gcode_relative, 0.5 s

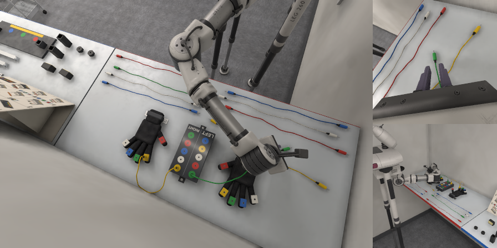R 662 325 911, -47 43 -77, 69 73 -1, 21. Base. Camera 873 119 1534, -21 -21 -95, -50 86 -7

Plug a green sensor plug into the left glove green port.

G91 G1 X-30.0 Y28.6 Z-27.2 A0.1 B0.1 C-1.8 S20.6
